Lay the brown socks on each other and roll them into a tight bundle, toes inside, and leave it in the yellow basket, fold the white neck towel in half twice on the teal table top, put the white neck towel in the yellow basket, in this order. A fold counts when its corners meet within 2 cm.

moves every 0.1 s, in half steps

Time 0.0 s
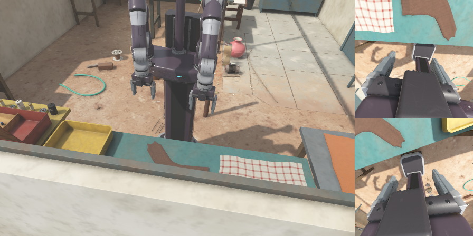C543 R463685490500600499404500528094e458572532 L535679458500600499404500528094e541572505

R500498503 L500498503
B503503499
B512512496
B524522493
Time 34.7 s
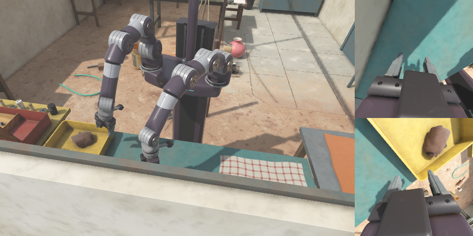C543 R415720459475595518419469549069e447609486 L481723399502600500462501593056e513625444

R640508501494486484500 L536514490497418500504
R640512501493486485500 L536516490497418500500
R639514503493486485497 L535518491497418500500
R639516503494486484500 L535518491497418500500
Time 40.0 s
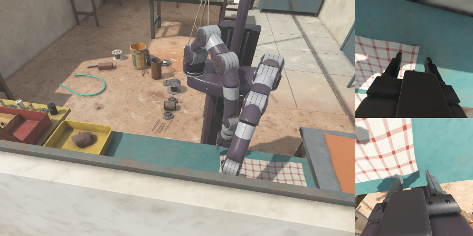C543 R571745447502600500401502516062e557624472 L561745381502600500401502515063e584644430

hold
R498526488500500500474 L498524494500500500473
R496552477 L497552487
R496552483 L501554492
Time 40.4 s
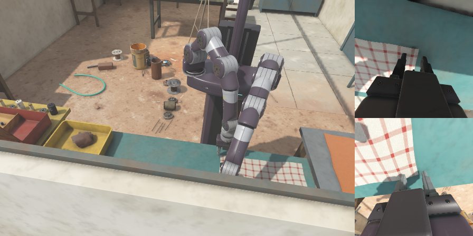C543 R571750445501600500401501516036e557630470 L560750379502600500401502515036e584653430

R499532496 L500534497
R500514503 L500514503
R501502504499500498492 L500502506498500501492
R504502502 L504504505
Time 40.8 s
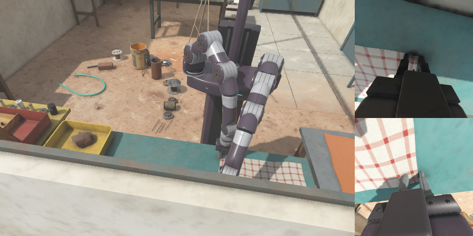C543 R571754444502600500401502516028e557633469 L560754379502600500401502515028e585659431

R506502500500500500490 L507504502500500500490
R507502499500500500490 L511504501500500500490
R508502501500500500493 L513504502500500500493
R510502499 L513504502
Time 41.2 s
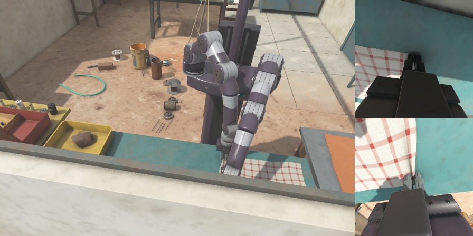C543 R572754444502600500401502516010e558634469 L562754378502600499401502515011e585658430

R508502501500500503495 L511504504500500500495
R508504501500500500495 L510504502500500500495
R506504500500500500500 L508504503
hold
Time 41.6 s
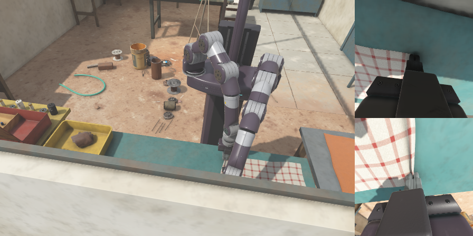C543 R574754443502600500401502515003e559634469 L563754378502600499401502515003e586656430

hold
hold
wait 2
R500480503 L501480504500500500500
R500454503 L498454504498500501500
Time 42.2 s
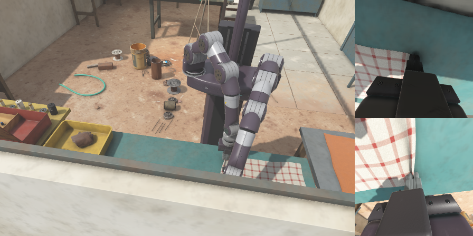C543 R574753443502600500401502516003e559633470 L564753378502600499401502515003e586654429

R491424502 L490422503493500504500
R480406507 L481402508490500503500
R472396508 L472392511488500505500
R468396509 L468394509490500506500
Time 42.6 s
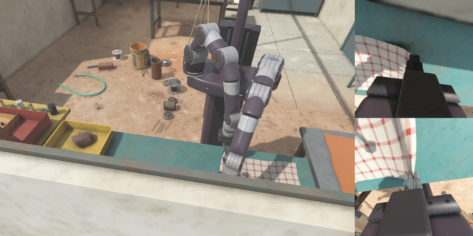C543 R571735444502600499401502515003e555616474 L560735379498600492401500515003e584632431

R464398507 L465396506492500506500
R463400506 L464398507495500504500
R461404507 L462402508497500503500
R462410508 L462408508495500504500
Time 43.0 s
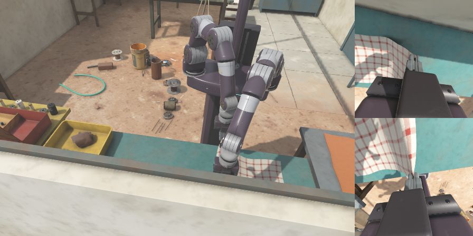C543 R563714445502600499401502515003e547598482 L553714380495599487401497515003e583615436

R484430506 L483428504498500501500
R514452501 L513452500503500497500
R550478494 L550478494509500495500
R578500486 L577500489510500494500
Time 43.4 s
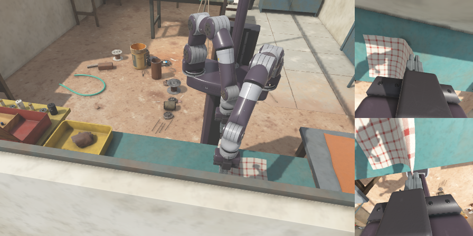C543 R565703445502600499401502516003e547592486 L555703380496599488401498515003e585608438

R588530486 L588528486510500494500
R587552489 L589550487510500494500
R583566490 L583564490509500495500
R580572489 L579570491506500495500
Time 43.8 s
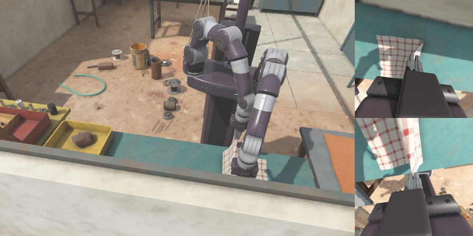C543 R583712442501600500401501516003e559602480 L573712377499600496401500515003e593614432

R577576489 L576574490505500496500
R569570491 L569570491503500497500
R543544495 L541544496
R514516501 L514514501
